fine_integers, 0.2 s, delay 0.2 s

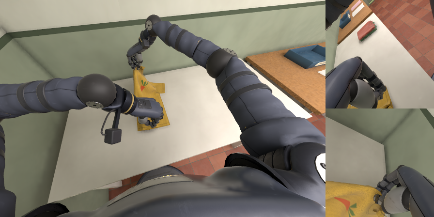R 667 0 228, 0 0 -100, 34 94 0, 0, tips 16 44 123, 20 60 125, 3 58 125, -13 54 122, -28 56 109. L 303 -22 230, 0 0 -100, -5 100 0, 0, tips 10 -42 119, 18 -45 124, 5 -48 124, -12 -51 122, -28 -53 109. Base. Head -13 55. Camera 120 -16 597, 55 -13 -82, -23 -97 0
66708,46,22783,5407,30931,36,0,1560,4447,12255,1978,5992,12544,322,5830,12479,-1269,5412,12207,-2782,5578,10922,30315,-2247,22971,832,-31397,-4,0,1042,-4184,11865,1757,-4508,12355,456,-4839,12389,-1212,-5093,12189,-2807,-5257,10925,0,0,0,-2308,9665

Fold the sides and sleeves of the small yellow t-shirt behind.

66706,46,22794,5410,30931,35,0,1904,7110,10838,1985,4225,11810,406,4951,12084,-1264,5432,12192,-2773,5621,10924,31561,-1291,21210,830,-31397,-2,4693,1221,-1368,12257,2376,-7820,12816,434,-7923,12607,-1193,-7810,12175,-2723,-8224,10941,0,0,0,-2308,9665
